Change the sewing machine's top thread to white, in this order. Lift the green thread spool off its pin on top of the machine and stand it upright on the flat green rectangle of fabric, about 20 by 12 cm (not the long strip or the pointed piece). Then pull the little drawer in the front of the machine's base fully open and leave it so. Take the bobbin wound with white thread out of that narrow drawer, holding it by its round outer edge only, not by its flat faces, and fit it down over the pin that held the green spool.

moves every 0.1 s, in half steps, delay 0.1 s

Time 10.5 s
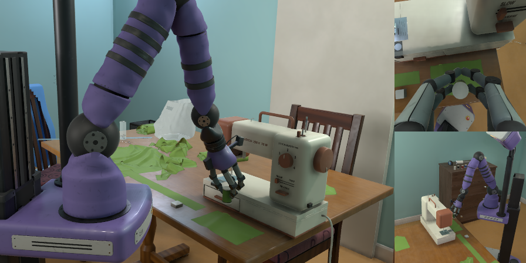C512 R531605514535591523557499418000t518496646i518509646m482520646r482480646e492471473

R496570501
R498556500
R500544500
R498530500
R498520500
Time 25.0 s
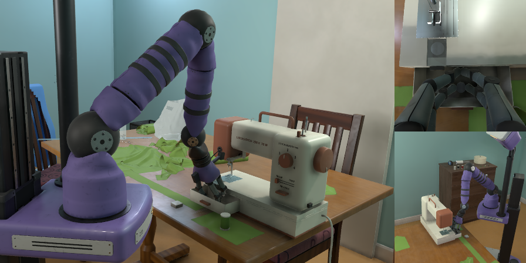C512 R521621549531591529567501426000t519495647i518508647m482517646r482484646e501488499

R495480497
R493466494
R493456494
R500444492t500503498
R507430485500502498500t500502498i500495498
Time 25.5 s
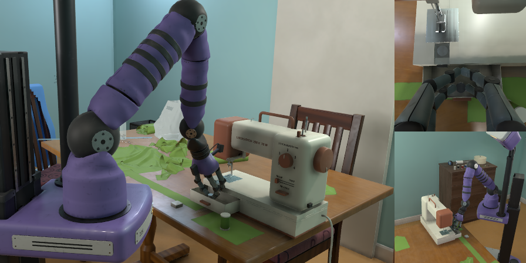C512 R520611547531590529567501426000t519495647i518508647m482517647r482484646e492479495

R512430484
R511448488
R510464490
R511470488498502500500e462482498
R510468490500502498500e462484498
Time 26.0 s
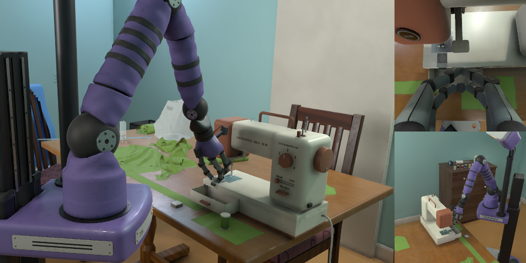C512 R523597544533590529566500425000t519494646i518507646m482517647r482484646e477469492

R512466492i500496498e479484483
R513464488500502500500e506486456
R516456483500502500500e517484432
R516446481500502498500
R518442483
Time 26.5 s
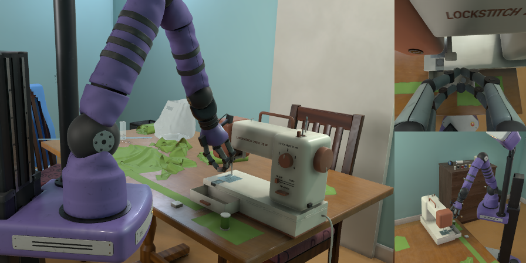C512 R527585540535589529564500423000t519494646i518507646m482517647r482484646e476465479

R523432480500502500500
R529416472500502500500
R530404468502502498500
R532400468502504498500
R535406473500504498500
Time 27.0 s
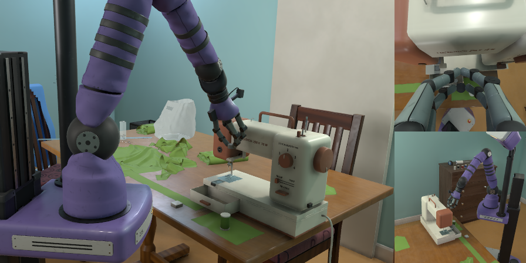C512 R535562533537588529562500422000t519494646i518507646m482517647r482485646e467459462

R538420478500502498500t500502499
R546428479503504497500e494498472
R560432480503506495500e525504460
R576438480503508495500e548512457
R588454491503510495500e573522459
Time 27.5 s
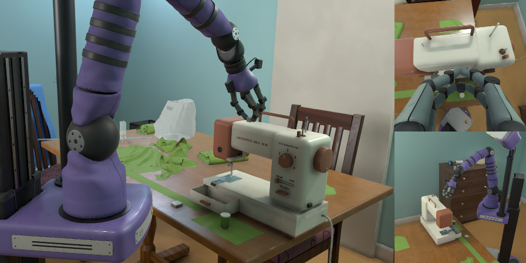C512 R549542527541586529558499419000t519494646i518507646m482517647r482485646e469459454

R595470496506512493500e585530466
R598486499506510493500i500497499
R594496502504510493500
R583500506504510493500
R571500505504508493500
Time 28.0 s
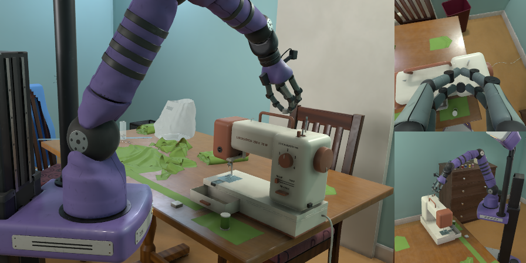C512 R575538528548583528550500413000t519494646i518507646m482517647r482484646e490468450

R553500501503506495500
R534500501503504497500
R516500501501502496500
hold
hold
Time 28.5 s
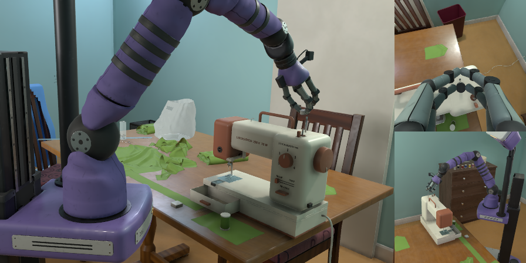C512 R584538528552581528547500412000t519494646i518507646m482517647r482484646e495471452

hold
R502498500
R509500506
R516504512
R516508510
R513510507
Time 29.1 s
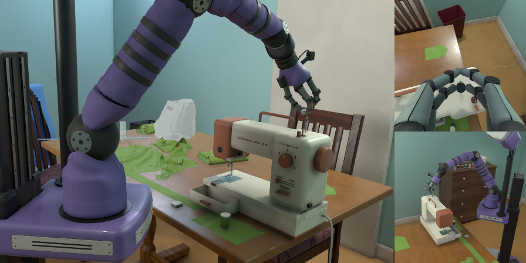C512 R586538530552581528547500412000t519494646i518507646m482517647r482484646e498473453

R505510503
R502510502
R500510500
R500512500i500496498
R502512500t500503499
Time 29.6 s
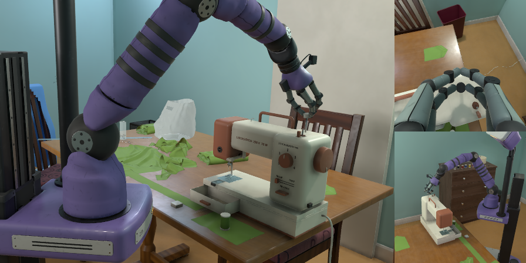C512 R588541530552581528547500412000t519494646i518507646m482517647r482484646e499474454

R502514500
R500520500
R500528502
R500532502
R500532500
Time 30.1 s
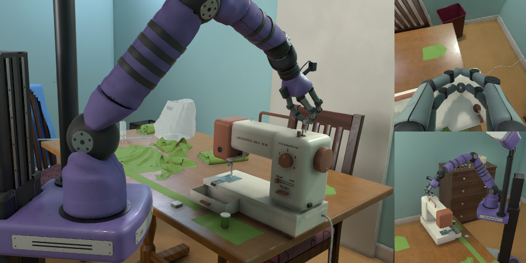C512 R588547531552581528547500412000t519494646i518507646m482517647r482485646e501475454

R500526500t500502499
R500520500
R500512500
hold
Ri500497499
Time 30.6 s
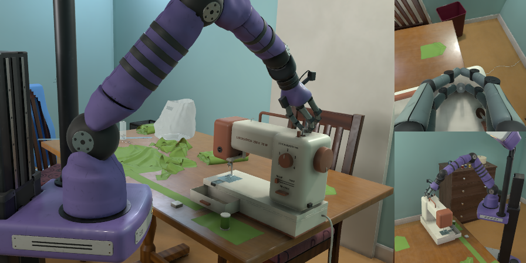C512 R588552531552581528547500412000t519494646i518507646m482517646r482484646e502476455

hold
R500500500
hold
hold
hold
hold
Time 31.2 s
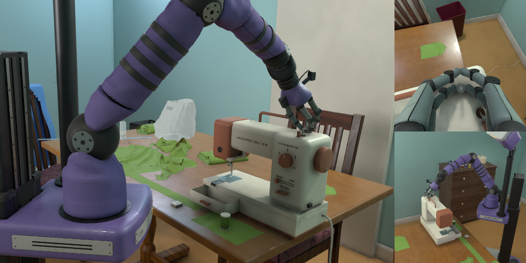C512 R588552531552581528547500412000t519494646i518507646m482517646r482484646e502476455

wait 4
Rt500499499i500499499m500497499r500503499
Rt500489501i500509501m500503500r500496500
Rt500480501i500519501m500509500r500490500
Rt500479501i500521501m500510501r500488501
Ri500515500m500511501r500488501
Rm500509500r500491500
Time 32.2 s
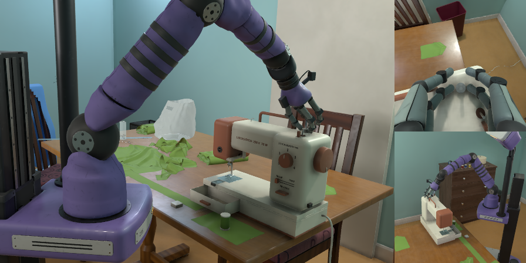C512 R588552531552581528547500412034t519474647i518524647m482524646r482476646e502476455

R500500500t500499500m500507500r500493500
Rt500501500i500500499m500505500r500495500
R495492497i500499500
R485482493
R474468486m500498500r500502500
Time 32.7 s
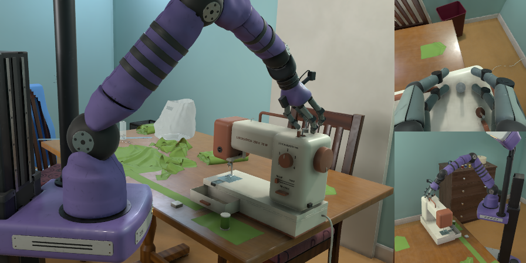C512 R587551530552581528547500412040t519472647i518528646m482532647r482468646e500475454

R467458482m500497500r500504500
R456454476m500496500
R441454471
R434454465
R432458465
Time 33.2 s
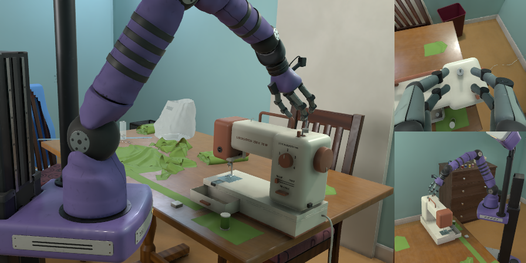C512 R575540524552581528547500412039t519472647i518528647m482528647r482472646e484465448

R439464468e429476476
R448470474e452488467
R462478479e468494466
R473484484e479498473
R483490492
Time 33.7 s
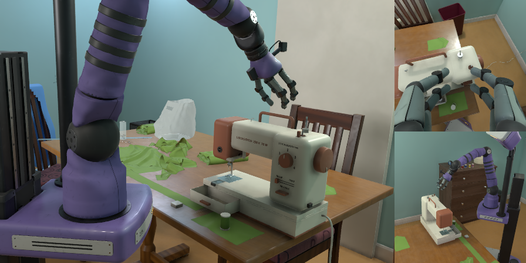C512 R561531516552581528547500412039t519472647i518528647m482528647r482472646e470461441

R495494497
hold
hold
hold
hold
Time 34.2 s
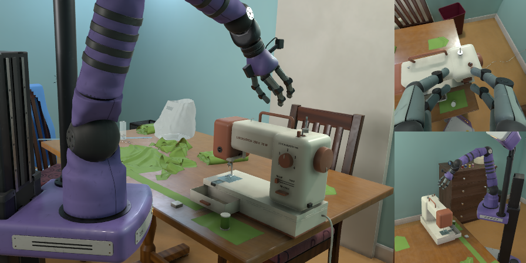C512 R559530515552581528547500412039t519472647i518528647m482528647r482472646e469461441

hold
hold
hold
hold
hold
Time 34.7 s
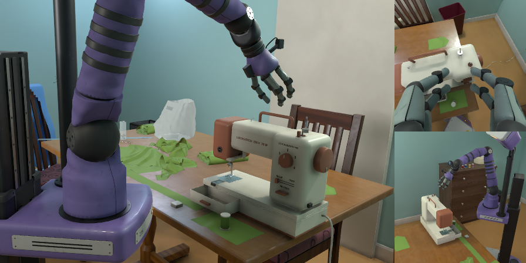C512 R559530515552581528547500412039t519472647i518528647m482528647r482472646e470461441

done
